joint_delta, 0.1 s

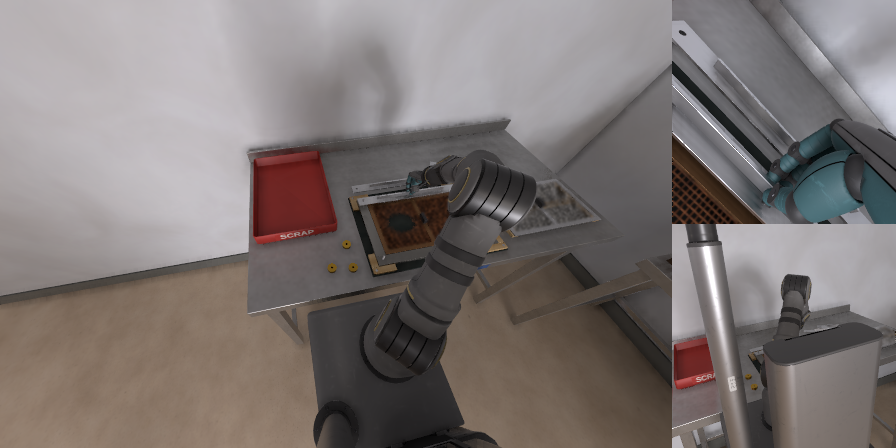R joints 46 34 13 96 35 25 -66, 519 -240 31, 0 0 -100, 100 0 0, 0, tips 13 34 103, 20 44 105, 6 44 105. Torso joints 522. Base. Head -12 54. Camera 12 143 629, 57 -12 -81, -20 -98 0

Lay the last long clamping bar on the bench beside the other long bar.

R489478487495488524524501t507538472i495479488m497479486 B500500500 E500500
